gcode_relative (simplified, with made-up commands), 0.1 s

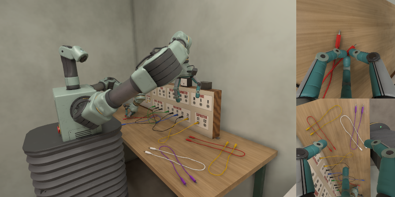R 448 -336 1150, 5 -5 -100, -74 67 -7, 95, tips 0 -56 147, 48 28 146, -48 28 146. L 472 400 847, -29 56 -78, -35 69 63, 6, tips 0 18 147, 8 0 142, -7 -1 141. Base. Camera -70 -883 1330, 49 84 -24, 85 -52 -6

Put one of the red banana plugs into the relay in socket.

T1 G91 G1 X0.0 Y0.0 Z0.0 A0.0 B0.0 C0.0 S95.7
T2 G91 G1 X0.0 Y0.0 Z0.0 A0.0 B0.0 C0.0 S0.0
